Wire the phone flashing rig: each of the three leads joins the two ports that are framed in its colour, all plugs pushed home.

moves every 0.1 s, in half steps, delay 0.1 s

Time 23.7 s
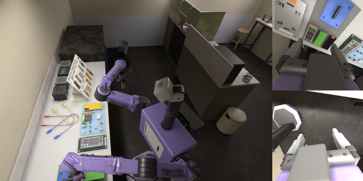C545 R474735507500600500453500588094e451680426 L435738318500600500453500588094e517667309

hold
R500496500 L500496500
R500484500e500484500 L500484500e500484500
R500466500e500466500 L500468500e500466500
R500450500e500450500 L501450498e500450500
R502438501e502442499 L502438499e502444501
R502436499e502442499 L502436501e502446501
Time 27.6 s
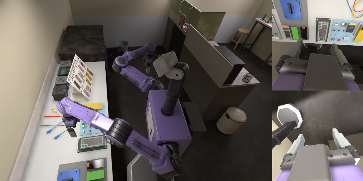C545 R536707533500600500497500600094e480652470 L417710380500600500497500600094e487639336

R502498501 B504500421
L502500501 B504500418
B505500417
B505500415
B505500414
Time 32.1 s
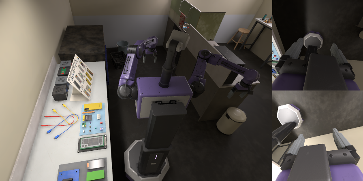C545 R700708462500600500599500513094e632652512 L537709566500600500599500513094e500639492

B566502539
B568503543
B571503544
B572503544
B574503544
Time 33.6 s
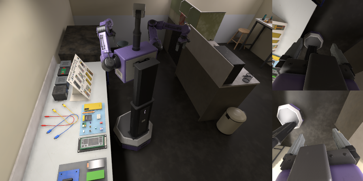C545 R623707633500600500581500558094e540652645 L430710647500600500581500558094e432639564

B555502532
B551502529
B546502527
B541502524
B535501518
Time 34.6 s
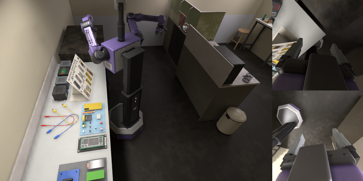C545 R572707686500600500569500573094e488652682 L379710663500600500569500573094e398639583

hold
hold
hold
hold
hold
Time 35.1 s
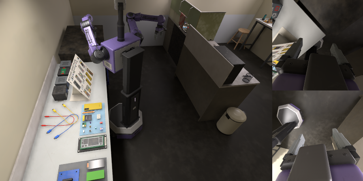C545 R571707687500600500569500573094e487652683 L379709664500600500569500573094e397639584

hold
hold
hold
L500500492500496500462
L496500484499490502500
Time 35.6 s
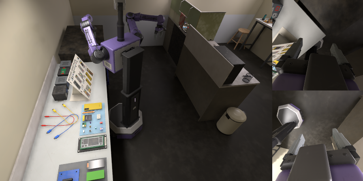C545 R570707687500600500569500573094e487652683 L378710664500600500569500573094e397639583

L490500468497482503500
L487500451495474505500
L485500435490464506500
L481500426488458507500
L481500420488456507500
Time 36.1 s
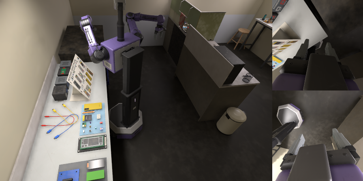C545 R570707687500600500569500573094e487652683 L376710656498600497557504582056e398633579

L481502420488456507500
L481502420486456504500
L482502418484456504500
L482500418485456502500
L484500418485454502500
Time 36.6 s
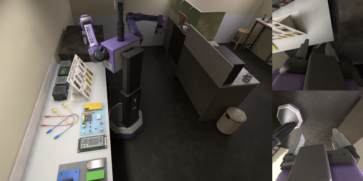C545 R570707687500600500569500573094e487652683 L372710639496599486527514595056e401626573

L483500420485454502500
L483500420485454500500
L483500420485456500500
L485500419486456498500e494486476
L485500419484456498500e493488475
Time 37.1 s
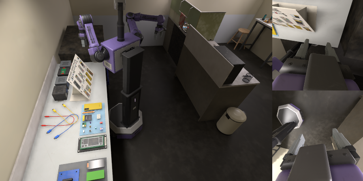C545 R571707687500600500569500573094e487652683 L369710622502597476493525597056e403621568

L485500419485456496500
L485500421487456496500
L487500421487456494500
L486500423487456494500
L486500423485456494500
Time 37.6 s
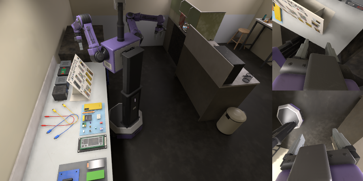C545 R570707687500600500569500573094e487652683 L366710605514594468463535586056e401619562

L486500423486456492500
L486500423488456490500
L486500423488456490500
L488500424490454491500
L488500426491454493500
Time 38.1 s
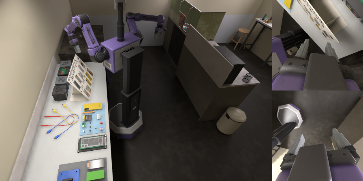C545 R570707687500600500569500573094e487652683 L363710588531589467440545566056e398617557

L486502425495454495500
L484502425497454497500
L484504425499454498500
L484506425500454500500
L484506425500454500500e489492451
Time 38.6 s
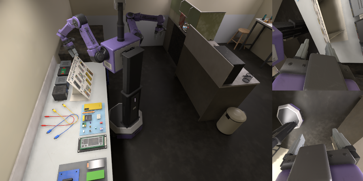C545 R570707687500600500569500573094e487652683 L359711572544587477423550540056e395616549

L484508425500454500500
L483510427498454499500
L483512427498454499500
L485516429500454500500
L493524436500460500500e493500481
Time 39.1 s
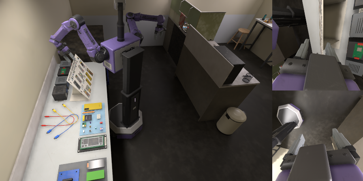C545 R570707687500600500569500573094e487652683 L356713556550587494414550511056e393615540

L503536447499466502500e493504502
L518552466498478501500e491506516
L531562486e487510517
L534558499
L526544503500500500500
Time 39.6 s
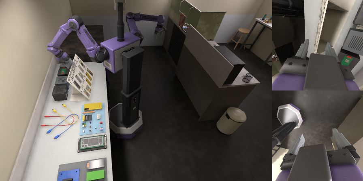C545 R570707687500600500569500573094e487652683 L357721546550587505414550491056e390615539

L514524502
hold
hold
hold
hold
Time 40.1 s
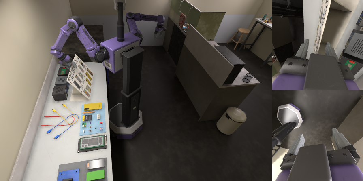C545 R570707687500600500569500573094e487652683 L361727546550587505414550491056e389616540

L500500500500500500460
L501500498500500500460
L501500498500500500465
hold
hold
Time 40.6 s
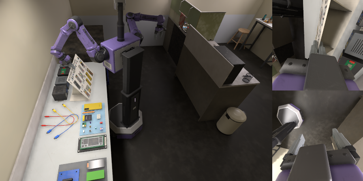C545 R570707687500600500569500573094e487652683 L361727546550587505414550491007e389616540

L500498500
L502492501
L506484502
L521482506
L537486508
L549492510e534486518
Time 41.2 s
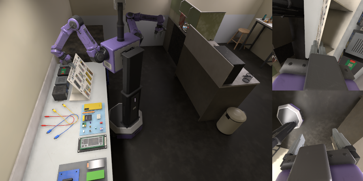C545 R570707687500600500569500573094e487652683 L362725546549587505413549491007e391615540

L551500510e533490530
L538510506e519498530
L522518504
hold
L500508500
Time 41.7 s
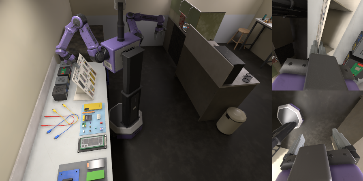C545 R571707687500600500569500573094e487652683 L371726548549587505414550491007e396613544

hold
hold
hold
L500502500500500500525
hold
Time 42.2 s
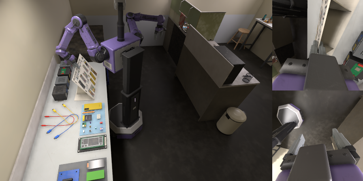C545 R571707687500600500569500573094e487652683 L371727548550587505414550491008e396614545

L501500498
L499496498
L494488498
L486476498
L474456497e518494501
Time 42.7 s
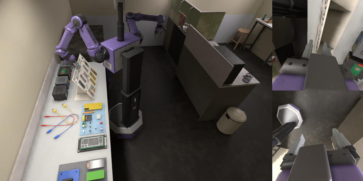C545 R570707687500600500569500573094e487652683 L370726548550587505414550491032e396614544

L464440494499502502500e524494517
L461448485499508504500e524500534
L463466475500518508500e516504540
L467496462499530512500e502508530
L467514453500538515500e494506515
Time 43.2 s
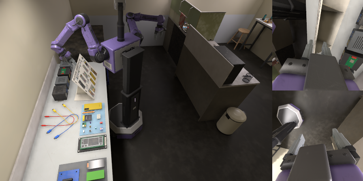C545 R571707687500600500569500573094e487652683 L363717545547588502412547496032e400613548

L470530446502544515500
L473536442502546515500
L476538443502546515500
L478538446504546516500
L477540448504546514500
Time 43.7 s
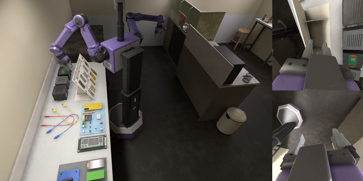C545 R570707687500600500569500573094e487652683 L357723533535593490411537526032e398614549

L477540448506546514500
L478540446506546514500
L478540446506546514500
L477540448509546513500
L477540450509544513500
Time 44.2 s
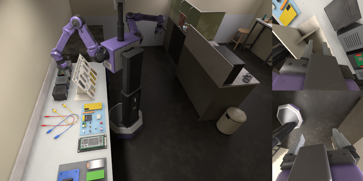C545 R570707687500600500569500573094e487652683 L352732522521597485422526557032e393615543

L478540452511544512500
L479540450509546511500
L479540450511546512500
L479538450512546510500
L480538453512546508500e477518435
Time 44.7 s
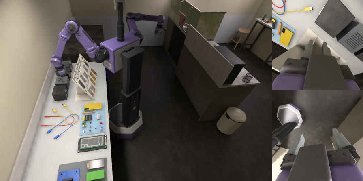C545 R570707687500600500569500573094e487652683 L347741511508599488444514582032e388616530

L480540453512546508500e476522443
L483540451512546508500e476526445
L483540451513544506500e478528440
L484538452512546503500e477530442
L487540451510546503500e475534447
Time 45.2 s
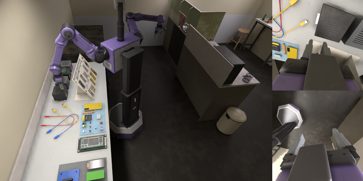C545 R570707687500600500569500573094e487652683 L343749501501600497474503597032e383621516

L491542450506548502500e475534458
L500544450502548501500e474534466
L505544452500548500500e475534470
L509546453499548502500e477536473
L510550457499548502500e477538473
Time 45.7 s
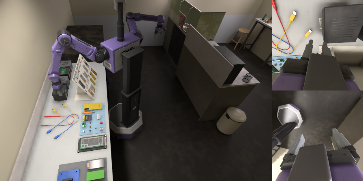C545 R570707687500600500569500573094e487652683 L342759490500600500510499600032e377628507

L509552459499548502500e480542469
L509554461500548500500e480544467
L508556463500548500500
L509552467498546499500
L510548472500540500500e487540471
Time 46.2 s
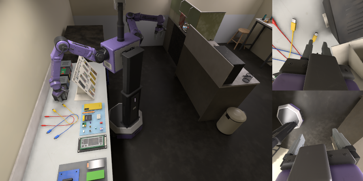C545 R570707687500600500569500573094e487652683 L344770481500600501544499590032e373638499

L507536477499530502500e491530481
L504524485499520502500e494520486
L502512492e498510491
Le499504496
L500500500500502500500
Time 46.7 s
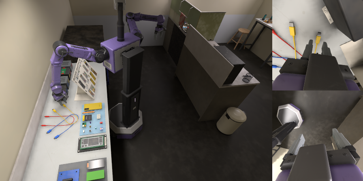C545 R570707687500600500569500573094e487652683 L345777477500600500560500580032e371644495

hold
L500500500
L500502500
L500508500
L499518502
L501532502
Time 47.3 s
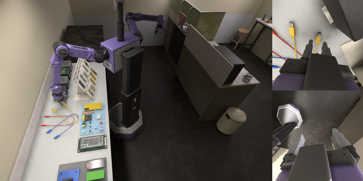C545 R570707687500600500569500573094e487652683 L345777477500600500561500580032e371644494

L501542502
L499540502
L498530501498500499500
L500516500
hold
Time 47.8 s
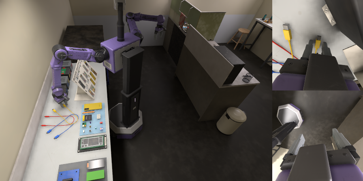C545 R570707687500600500569500573094e487652683 L345785478500600500561500580032e368650493

hold
hold
hold
L500500500500500500468
hold
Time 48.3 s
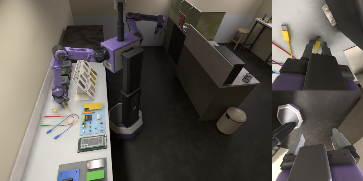C545 R570707687500600500569500573094e487652683 L345785478500600500561500579032e368651493

hold
L500498500
L500488500
L500474500
L500450500
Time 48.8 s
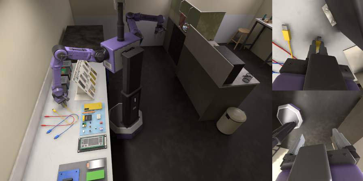C545 R570707687500600500569500573094e487652683 L345784478500600500561500579014e368651493

L500432500
L500434500
L500450500e515462519
L502472501e506480514
Le502490509
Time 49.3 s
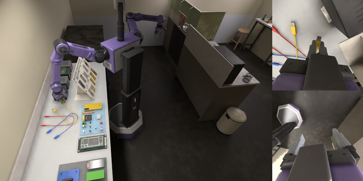C545 R571707687500600500569500573094e487652683 L345772478500600499561500580014e372641496

L500498500
hold
hold
L496492507500498500500
L491480516500494500500
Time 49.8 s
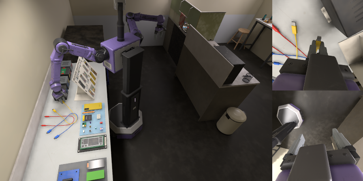C545 R570707687500600500569500573094e487652683 L345772478500600500561500580014e372640498

L484460535500488500500
L477444552500482500500
L467430572500476500500
L461424587501470498500
L458428598501468498500
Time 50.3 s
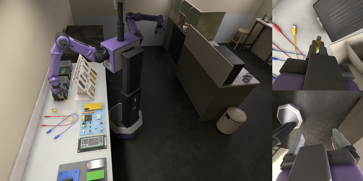C545 R570707687500600500569500573094e487652683 L340761488500600499551501586014e373633506

L456434606501468498500
L454440612502470501500e512472603
L455444614502468501500e515480600
L463454616502466501500
L472466621501464498500
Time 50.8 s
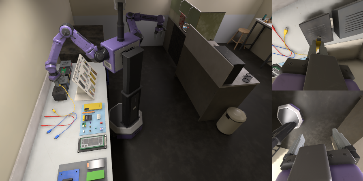C545 R570707687500600500569500573094e487652683 L331748511500600499528500596014e376625529

L488490623501460498500
L504510626501458498500
L517528625502454501500
L523534625502454501500
L525536625502454501500
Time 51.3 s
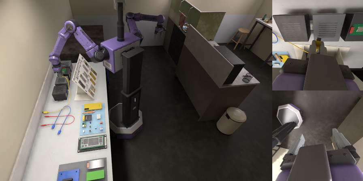C545 R570707687500600500569500573094e487652683 L330748538501600499498501600014e379626549

L525536625502454499500
L525536624502454499500
L526538622502456501500e527536580
L528538606500462500500
L530540585500472500500
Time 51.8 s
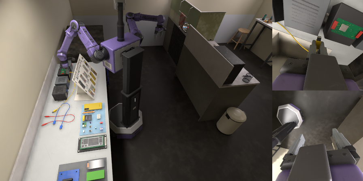C545 R570707687500600500569500573094e487652683 L335756565501600500464500593014e383632566

L527544560
L525552538502500499500
L515556521502516499500
L505558512502526501500
L496556505502532501500
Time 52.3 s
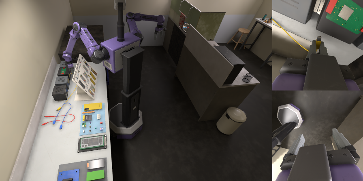C545 R571707687500600500569500573094e487652683 L340766576502600501461500592014e384639575

L493550504500534500500
L491538502500528500500
L491526502500520500500
L496514499
L498506499
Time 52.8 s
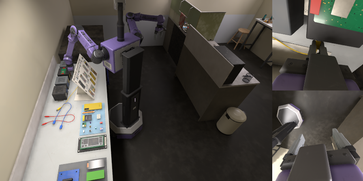C545 R570707687500600500569500573094e487652683 L339775576502600500480500598014e378646574

hold
hold
L494500498
L487498496
L481498495
L478500496
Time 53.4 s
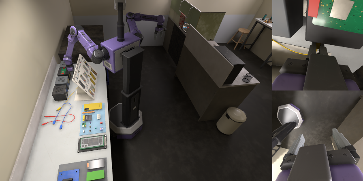C545 R571707687500600500569500573094e487652683 L338776576502600500481500598014e377647574

L474500495
L471500494499500502500
L467500493
L466500495
L476500495
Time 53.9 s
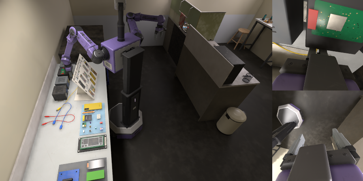C545 R571708687500600500569500573094e487652683 L334776575503600500481500598014e375649573

L488500499
L496500501
L502500501
L504500501
hold
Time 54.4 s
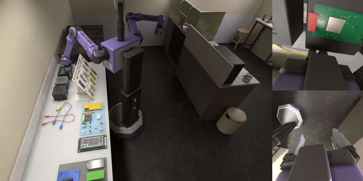C545 R571707687500600500569500573094e487652683 L334776575502600500481500598014e375648573

hold
hold
L502500501500500500518
L500498500
L500492500
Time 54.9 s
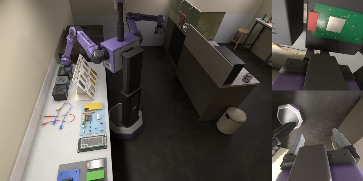C545 R570707687500600500569500573094e487652683 L334776575501600500481500598032e375648573

L500484500
L507474498e517480505
L514468494500498500500
L521470479500494500500
L525478457500490500500
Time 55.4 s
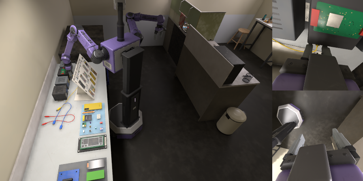C545 R570707687500600500569500573094e487652683 L335771575501600500481500598032e378645573

L525488426500484500500
L526498399500480500500
L529504381500476500500
L530506373500474500500
L530506371500474500500
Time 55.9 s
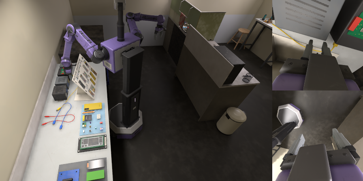C545 R570707687500600500569500573094e487652683 L341770556501600501467500595032e375638564

L530506371500474500500
L533508370498474499500
L533508370498474499500
L533508370498472499500
L530508371499472502500
